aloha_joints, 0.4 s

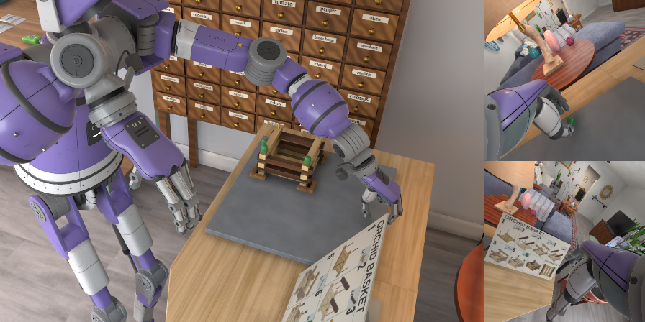R joints 111 51 -60 103 -106 100 -134, 491 -219 434, 0 0 -100, 100 0 0, 96, tips 15 -12 123, 21 106 124, 4 106 125, -13 107 122. L joints 92 35 -107 47 72 -36 44, 659 338 52, 0 0 -100, -97 -26 0, 29, tips 15 -25 124, 24 -69 125, 6 -69 126, -10 -40 66. Torso joints 515. Base. Camera 883 -581 927, -45 64 -63, 81 59 3
[1.600, 0.620, -1.865, 0.828, 1.262, -0.622, 0.773, 0.30, 0.015, -0.025, 0.124, 0.024, -0.069, 0.125, 0.006, -0.069, 0.126, -0.010, -0.040, 0.066, 1.931, 0.888, -1.041, 1.796, -1.856, 1.747, -2.344, 1.00, 0.015, -0.012, 0.123, 0.021, 0.106, 0.124, 0.004, 0.106, 0.125, -0.013, 0.107, 0.122, 0.515, 0.000, 0.000, 0.000]

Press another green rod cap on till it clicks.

[1.556, 0.585, -1.850, 0.759, 1.274, -0.588, 0.745, 0.30, 0.015, -0.026, 0.124, 0.024, -0.069, 0.125, 0.006, -0.069, 0.126, -0.010, -0.041, 0.066, 1.931, 0.888, -1.041, 1.795, -1.856, 1.747, -2.344, 1.00, 0.015, -0.012, 0.123, 0.021, 0.106, 0.124, 0.004, 0.106, 0.125, -0.013, 0.107, 0.122, 0.516, 0.000, 0.000, 0.000]
